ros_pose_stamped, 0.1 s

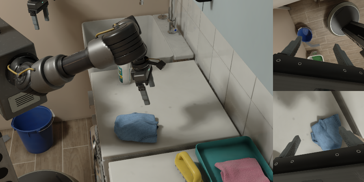R 450 -429 177, 15 -19 -97, -79 -61 0, 108. L 362 255 272, 0 0 -100, -84 -54 0, 88. Base. Camera -269 -1210 995, 51 61 -61, 75 -66 -3
right_pose: {position: {x: 0.4496, y: -0.4286, z: 0.1770}, orientation: {x: 0.891, y: -0.437, z: 0.108, w: 0.054}}
right_gripper: {position: 0.1078}
left_pose: {position: {x: 0.3624, y: 0.2550, z: 0.2716}, orientation: {x: 0.878, y: -0.478, z: -0.001, w: 0.001}}
left_gripper: {position: 0.0882}
base: {forward: 0.0000, left: 0.0000, turn_left: 0.000}

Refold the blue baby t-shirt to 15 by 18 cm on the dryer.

right_pose: {position: {x: 0.4537, y: -0.4234, z: 0.1778}, orientation: {x: 0.893, y: -0.434, z: 0.108, w: 0.053}}
left_pose: {position: {x: 0.3634, y: 0.2532, z: 0.2715}, orientation: {x: 0.877, y: -0.480, z: -0.001, w: 0.001}}
base: {forward: 0.0000, left: 0.0000, turn_left: -0.013}
